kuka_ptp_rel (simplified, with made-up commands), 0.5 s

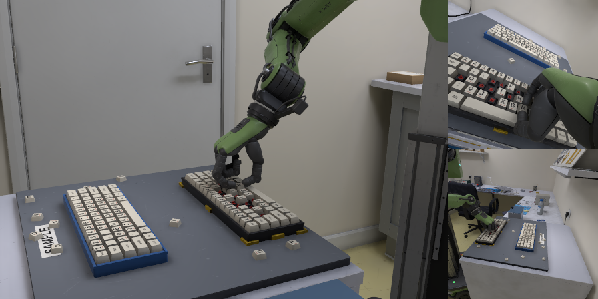R joints -44 52 132 -61 82, 292 -334 35, 6 9 -99, 83 -56 -1, 5, tips 18 31 107, 19 58 108, 6 44 68, -10 42 60. Torso joints 790. Base. Camera 994 187 364, -75 -60 -28, -62 78 1

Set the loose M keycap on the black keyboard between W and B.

GRIP(13.3)
SET_thumb({thumb_x -0.9, thumb_y -6.5, thumb_z 1.3})
SET_index({index_x -1.5, index_y 10.2, index_z 1.6})
SET_middle({middle_x 0.0, middle_y 0.0, middle_z 1.1})
SET_ring({ring_x 0.0, ring_y 0.0, ring_z 1.1})
